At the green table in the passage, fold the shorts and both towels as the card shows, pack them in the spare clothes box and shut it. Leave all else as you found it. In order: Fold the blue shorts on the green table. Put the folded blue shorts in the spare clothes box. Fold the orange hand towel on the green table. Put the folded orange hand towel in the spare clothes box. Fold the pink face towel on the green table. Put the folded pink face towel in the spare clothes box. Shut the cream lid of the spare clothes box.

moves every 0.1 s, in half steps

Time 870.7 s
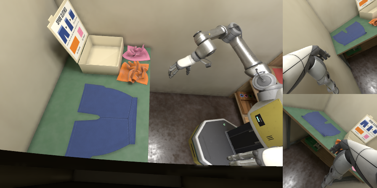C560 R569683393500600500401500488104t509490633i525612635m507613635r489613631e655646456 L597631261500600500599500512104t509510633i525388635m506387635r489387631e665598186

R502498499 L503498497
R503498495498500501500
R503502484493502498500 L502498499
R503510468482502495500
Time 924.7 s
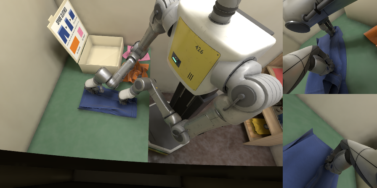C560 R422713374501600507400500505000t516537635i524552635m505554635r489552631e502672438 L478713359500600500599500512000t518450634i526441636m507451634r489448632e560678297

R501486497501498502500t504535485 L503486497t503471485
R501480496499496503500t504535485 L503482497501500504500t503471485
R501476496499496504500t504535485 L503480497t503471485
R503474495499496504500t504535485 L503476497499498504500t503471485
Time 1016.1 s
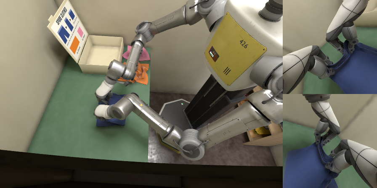C560 R452690344495600494429492430000t517540635i527555636m502553636r489550631e510640445 L453690322492600502597508478000t517461635i526446636m502448635r489451631e560656278

Rt504534484 Lt504465484
Rt504534484 Lt504465484
Rt504534484 Lt504465484
R495508504504502499500t504534484 L496506495499502498500t504465484
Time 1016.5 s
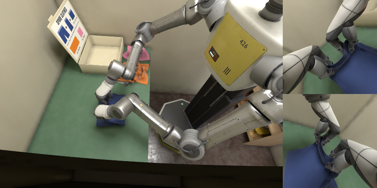C560 R452690344495600495429493430000t517540635i527555636m502553636r489550631e510640445 L453690322492600502597508477000t517461635i526446636m502448635r489451631e560656278

R485520500505502496500t504534484 L487518498499502496500t504465484
R476528497507500496500t504534484 L479528500498504494500t504465484e474480510
R477532499506500494500t504534484 L479534498498504492500t504465484e466470500
R479532500506500494500t504534484 L480532496498504492500t504465484e468468497
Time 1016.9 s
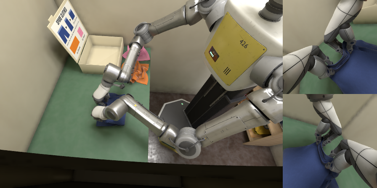C560 R448696344499600498428498430000t517540635i527554636m502553636r489550631e508640441 L449696322496600501597504475000t517461635i526446636m502448635r489451631e555652279

R482532502507500496500t504534484 L484532497498504494500t504465484e473476508
R485534500507500496500t504534484 L489534497498504494500t504465484
R488536502506502494500t504534484 L491534497498504494500t504465484
R490534501507502496500t504534484 L492536496498506494500t504465484
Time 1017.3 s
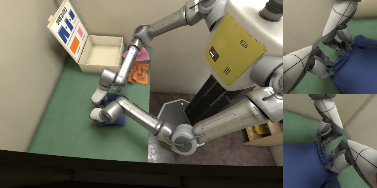C560 R444704344504600503428505431000t517540635i527554636m502553636r489550631e506639435 L445704322502600500596498472000t517461635i526446636m502449635r489451631e551648281

R492536502507500496500t504534484e490496469 L492536496498506494500t504465484
R495530504505500496500t504534484 L497528497496504495500t504465484
Rt504534484 L501512496t504465484
Rt504534484 Lt504465484
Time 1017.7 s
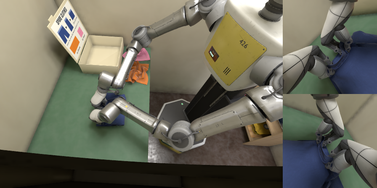C560 R443709344506600505429508430000t517540635i527554636m502553636r489550631e506639431 L444708322505600498595494470000t517461635i526446636m502449635r489451631e548646285

Rt504534484 Lt504465484
Rt504534484 Lt504465484
R499498503t504534484 L501498496501500502500t504465484
R494494502501500502500t504534484 L496492495t504465484
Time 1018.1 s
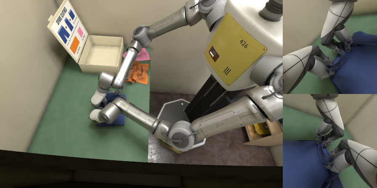C560 R442708343506600505429508430000t517540635i527554636m502553636r489550631e505639431 L444708322505600499595495470000t517461635i526446636m502449635r489451631e548646285

R490488503499500504500t504534484 L492488496501498504500t504465484
R490486503497500505500t504534484 L491486497502498506500t504465484
R489486504497500503500t504534484 L491486497502498506500t504465484
R488488502497500505500t504534484 L490486495502498506500t504465484
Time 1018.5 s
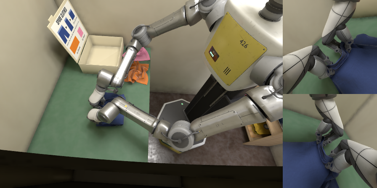C560 R440705343504600503429505430000t517540635i527554636m502553636r489550631e505638432 L441705322501600500596499471000t517461635i526446636m502449635r489451631e547646285

R486490502497502505500t504534484 L488490495502498508500t504465484
R484492503495502506500t504534484 L486494496502498508500t504465484
R482494502t504534484 L486496496502498506500t504465484
R482498502t504534484 L484498495t504465484
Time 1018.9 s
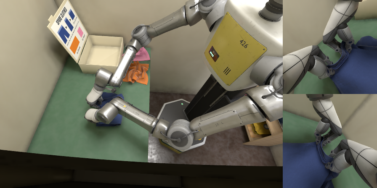C560 R436704343501600500428501430000t517540635i527554636m502553636r489550631e505638432 L437704322497600501596503472000t517461635i526446636m502449635r489451631e547645286

R479502500502500499500t504534484 L482500495t504465484
R479504498t504534484 L480502496501500502500t504465484
R479504500504500499500t504534484 L480504496499500504500t504465484
R482504502t504534484 L484504497t504465484
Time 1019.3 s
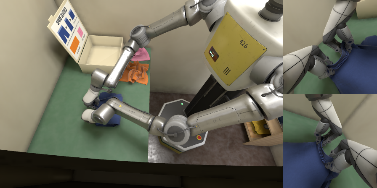C560 R431705343502600502428503430000t517540635i527554636m502553636r489550631e503636428 L433705322496600501596504472000t517461635i526446636m502449635r489451631e543642290

R486506502504500499500t504534484 L489506497t504465484
R492508500503500497500t504534484 L495508497t504465484
R494512502503500497500t504534484 L497510499500500500500t504465484
R496516501505500496500t504534484 L499514498t504465484
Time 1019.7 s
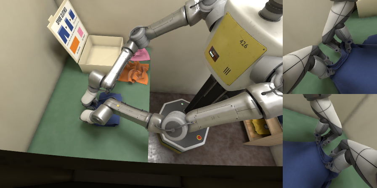C560 R429708343505600504429506430000t517540635i527554636m502553636r489550631e502635424 L430708322496600501596504473000t517461635i526446636m502449635r489451631e541639294

R499516503t504534484 L499514498t504465484
R501516502504502499500t504534484 L501516497499500498500t504465484
R503514501504502499500t504534484 L503510497t504465484
Rt504534484 L506502498t504465484
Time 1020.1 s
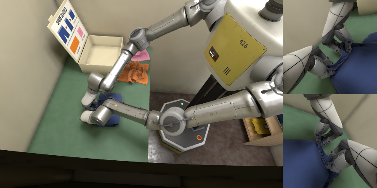C560 R428711343506600506428508431000t517540635i527555636m502553636r489550631e502635420 L430711322497600501596503473000t517461635i526446636m502449635r489451631e539637298

Rt504534484 Lt504465484
Rt504534484 Lt504465484
Rt504534484 Lt504465484
Rt504530486i494483492m503491494r500504501 Lt504469486i495517492m503508495r500495501
Rt501513494i498498498m504503498r500515503 Lt501487494i498501498m503495499r500490501
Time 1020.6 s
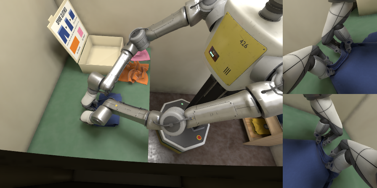C560 R428711343506600506428509431000t517540634i527555636m503554636r489551631e502635420 L430711322497600501596503473000t517460635i524444636m504448635r489449631e539638298

Rt498491499i499514500m504518499r500522502 Lt498508499i500484500m503481500r500478501
R503500501t497483500i498520499m502522499r500520501 Lt497517500i501481500m502477500r500473502
Rt497480501i499515498m501520499r500511499 Lt497520501i500482500m501480500r500482500
Rt498488500i499513499m500511500r500508498 Lt498512500i500489499
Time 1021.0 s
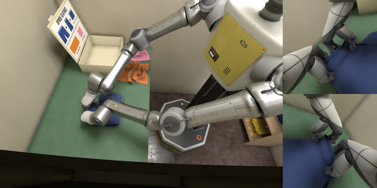C560 R428711343506600506428509431030t515527634i525572635m506574635r489573633e502635420 L430711321497600501596503473030t515473634i525426636m506426635r489423633e539638298

Rt499497500i500505500m500503500 L506496500t499503500i500496499m500496500
Li500500499
hold
Lm500501500
hold
R503496501 L504496499
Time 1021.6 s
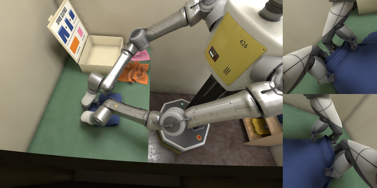C560 R428711343506600506428509431037t514524634i525577635m506578635r489577631e502635420 L430711321497600501596503473037t514476634i525423635m506423635r489423632e539638298

R501496504498502501500 L501496497
R499496504 L501494496
R499496504499502503500 L501494496
R499494504499504503500 L501494496
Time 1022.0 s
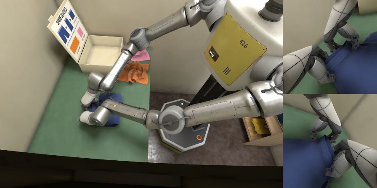C560 R427711344506600505427508432037t514524634i525577635m506578635r489577631e502635421 L429711321497600501596503473037t514476634i525423635m506423635r489423632e538636299

R499494504499504503500 L501494496
R499496504 L503492495
R501496504499502503500 L503492495
R501496504499504503500
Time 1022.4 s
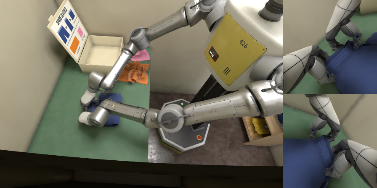C560 R426710345504600504425505434037t514524634i525577635m506578635r489577631e502636422 L427710319497600501596503473037t514476634i525423635m506423635r489423632e537634300

L506496498
hold
R502496499 L506494498
hold
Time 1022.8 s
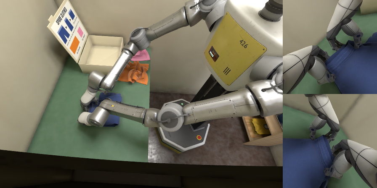C560 R426710345504600504425505434037t514524634i525577635m506578635r489577631e503636422 L427710319497600501596503473037t514476634i525423635m506423635r489423632e536634301

hold
hold
hold
R506496498
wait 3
R504498499
Rt500498500i500502500m500502500r500502500 Lt500502500i500498500m500497500r500497499
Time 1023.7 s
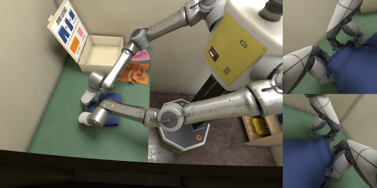C560 R427710345504600504425505434037t514524634i525577635m506578635r489577631e503636423 L427710319497600501596503473037t514476634i525423635m506423635r489423632e536634301

R503496501498502501500t499495500i500505500m500505500r500506500 L508494500501500502500t499505500i500494500m500494500r500494499
R501494504499504503500t499492500i500508500m500508500r500509500 L506494500501500504500t499508500i500491500m500491500r500491500
R501494504497506505500t498490500i500510500m500510500r500511500 L506494498501498504500t498510499i500489500m500490500r500489500
R501496502497506505500t498489500i500511500m500511500r500511500 L506494498501498504500t498511499i500489500m500489500r500489500
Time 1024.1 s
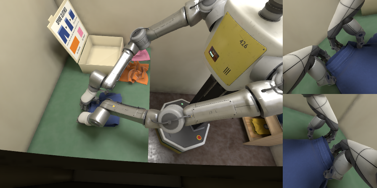C560 R426709346502600502422502437056t513515634i525587635m506587635r489588631e503637424 L427710319495600502596506473056t513485634i525412635m506413635r489412631e537635300

R499496504497506505500t498489500i500511500m500511500r500511500 L505494496502500506500t498511500i500489500m500489500r500489500
R499496504495506506500 L503494497502500506500
R499496504495508506500 L503494497502498506500
R499494504497508505500 L504492499502498506500
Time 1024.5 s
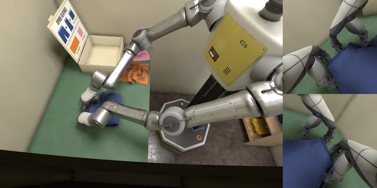C560 R425709347498600499419498441074t511506634i525596635m506596635r489597631e505640426 L426709319491600503596510474074t511494634i525404635m506404635r489403631e538637298

R501496504497506505500 L506494498502500506500
R501496504497506505500 L506494498501500504500
R499496504497506503500 L504494499501500504500
R499496503497504503500 L502494499501500504500
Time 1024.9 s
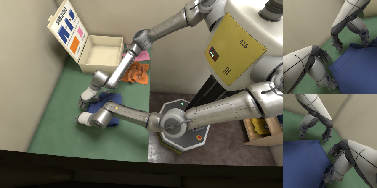C560 R424709348495600497417494445074t511506634i525596635m506596635r489597631e507642427 L425709319488599504596513474075t511494634i525404635m506404635r489403631e540638296

R501498502499502503500 L504496499
hold
hold
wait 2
L508496498
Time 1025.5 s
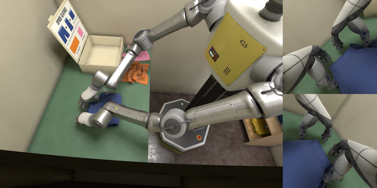C560 R424709348494600497417493445074t511506634i525596635m506596635r489597631e507642427 L425709319487599504596513474075t511494634i525404635m506404635r489403631e540639296

L510494497
hold
hold
hold
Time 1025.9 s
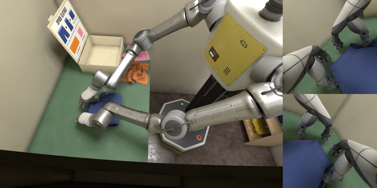C560 R424709348494600497417493445074t511506634i525596635m506596635r489597631e507642427 L426708318487599504596513474075t511494634i525404635m506404635r489403631e541639295

R503478501497502505500 L504480501502498506500
R504460505494504508500e500496521 L504464501503496510500
R506454506495504510500 L506460500504496511500
R507456508495504510500 L506462500502496512500
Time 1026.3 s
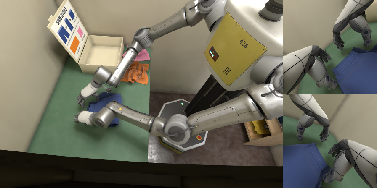C560 R424701349488599493416486448074t511506634i525596635m506596635r489597631e508642432 L426702319480598505595520477075t511494634i525404635m506404635r489403631e544643291

R507464508494504508500 L506466500501496510500
R509470510495504506500 L510470499502496506500
R519474513497506505500 L518472498501494504500
R530474516499506504500 L530472497501494502500
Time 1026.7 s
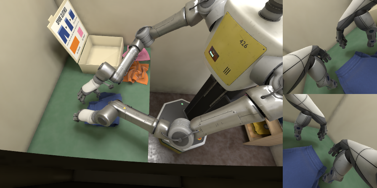C560 R427695351483598491414481452074t511506634i525596635m506596635r489597631e511644438 L428695319476597505595525481075t511494634i525403635m506404635r489403631e548647287

R541474517499506503500 L541472498500494500500e527522473
R552476517499508503500 L549472497500494500500e531524471
R560480519499508503500 L558476497500494500500e538528475
R565480520499506503500 L562478497501494502500
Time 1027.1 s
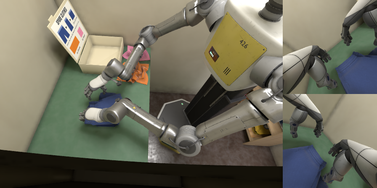C560 R438690356481598490412478457074t511506634i525596635m506596635r489597631e516648446 L439690318475597503596525486075t511494634i525403635m506404635r489403631e556654281

R569484518499506503500 L564484497501494502500
R568490516499508503500e531518526 L565488499500496500500
R563494514499508503500 L560492498500496500500
R555498510501506502500 L552498498500496500500
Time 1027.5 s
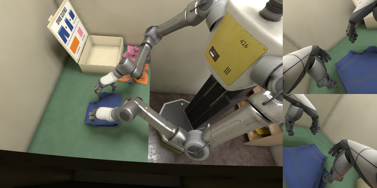C560 R451688360478597490411475462074t511506634i525596635m506596635r489597631e524652453 L452687318474596503596527490075t511494634i525403635m506404635r489403631e567661278

R535500504 L531500499
R515500500
R501500497500500500500
hold
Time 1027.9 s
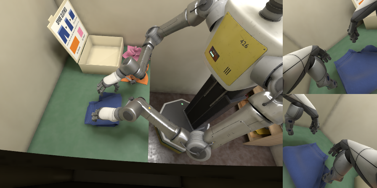C560 R454688360477597491410475463074t511506634i525596635m506596635r489597631e527654454 L454688318474596502596526490075t511494634i525403635m506404635r489403631e570662277

R502496499
hold
hold
hold
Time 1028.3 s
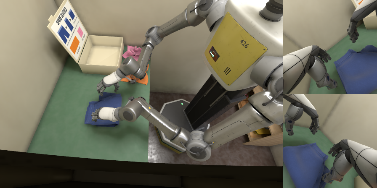C560 R454688360477597491410475463074t511506634i525596635m506596635r489597631e527654454 L454688318474597502596526490075t511494634i525403635m506404635r489403631e570662277

L500500500
hold
hold
hold
R526500502501502502500 L523498499501498502500
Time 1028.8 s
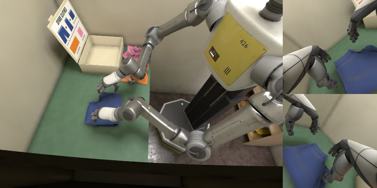C560 R454688360477597491410475463074t511506634i525596635m506596635r489597631e527654454 L454688318474597502596526490075t511494634i525403635m506404635r489403631e570662277

R548500506499504504500 L544498499501496502500
R557498509499506504500 L552498500501496504500
R555498508499506503500e530518509 L551500501
R552504505499506503500e527516506 L547504502501498502500
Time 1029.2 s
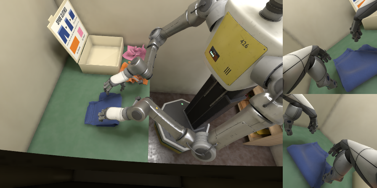C560 R465688362474596491410473467074t511506634i525596635m506596635r489597631e534658456 L464688318472596503596528493075t511494634i525403635m506404635r489403631e579667277

R547506504499506503500 L542506501501498502500
R545506505499504503500 L542506501501498502500
R547506502501504504500 L542506501499498503500e532512496
R544506501501504502500 L539506503499498503500
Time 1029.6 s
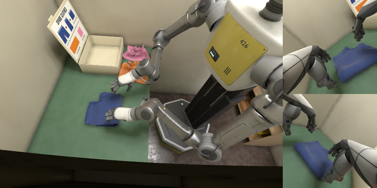C560 R475689363472595491409470470074t511506634i525596635m506596635r489597631e542662457 L473689319470595502595530494075t511494634i525403635m506404635r489403631e587671277

R538506501499504503500 L535506504501498502500
R523504501 L521504502
hold
hold
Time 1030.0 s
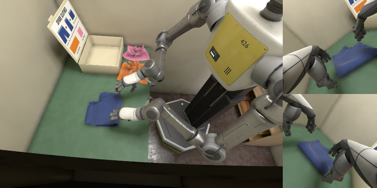C560 R480690363470595491409469472074t511506634i525596635m506596635r489597631e546664457 L477690319469595502595531495075t511494634i525403635m506404635r489403631e592673277

hold
hold
hold
R494504495501502497500t500503500i500495500m500496500r500496500 L497504503499502498500t500497500i500505500m500504500r500503500
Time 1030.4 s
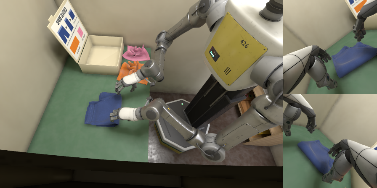C560 R480690363470595491409469472074t511506634i525596635m506596635r489597631e546664457 L477690319469595502595531495075t511494634i525403635m506404635r489403631e592673277

R486510490501502496500t501504500i500494500m500495500r500495500 L489510505499502496500t501496500i500506500m500505500r500505500
R483512486501504496500m500495500r500495500 L483514507500504494500t501496500m500505500
R483514486503504495500t501504500r500497500e481498479 L483516507500506494500t501496500m500503500r500504500
R482516489503504495500t500506500i499496500m500498500 L483516507500506494500t500494500i500505500m500502500
